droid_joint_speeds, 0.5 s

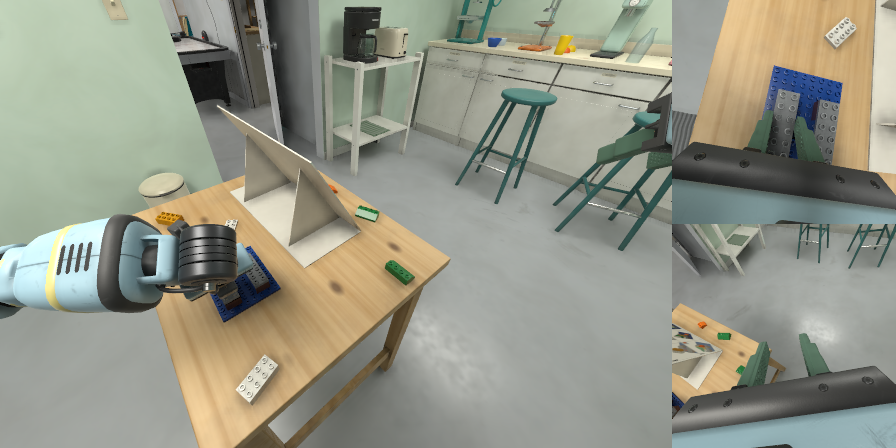R joints 133 64 -66 124 -112 95 61, 535 -323 339, 73 -11 -68, -14 -99 1, 42. L joints 108 49 -88 122 -132 101 115, 512 272 47, 39 36 -85, 69 -73 1, 31. Torso joints 312. Base. Camera 227 8 479, 74 7 -67, 9 -100 0

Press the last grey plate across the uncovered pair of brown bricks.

[0.00, -0.01, 0.00, -0.01, 0.00, 0.00, 0.00, 0.61, -0.06, -0.01, -0.03, -0.05, -0.06, -0.05, 0.00, 0.81, 0.000, 0.000, 0.000, 0.000]
